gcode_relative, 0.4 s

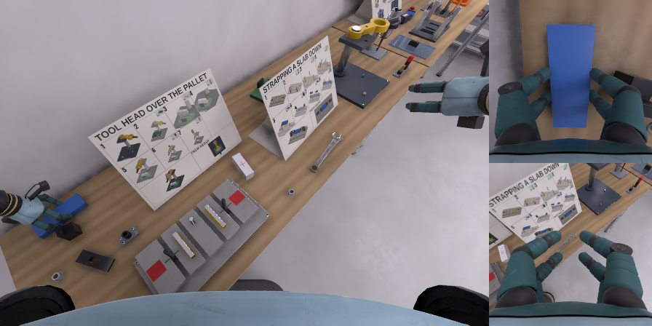R 498 -389 1187, 76 7 -64, 9 -100 0, 24, tips 19 -20 131, 19 20 131, -19 20 131, -19 -20 131. L 362 606 821, 17 -15 -97, -64 -77 0, 49, tips 19 32 131, 19 -33 131, -19 -33 131, -19 32 131. Base. Head 0 57. Camera 122 1 1505, 54 0 -84, 0 -100 0

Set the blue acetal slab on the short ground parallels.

T1 G91 G1 X0.1 Y0.4 Z0.1 A0.0 B0.0 C0.0 S23.9
T2 G91 G1 X-1.4 Y-7.9 Z56.2 A0.0 B0.0 C-1.9 S34.2
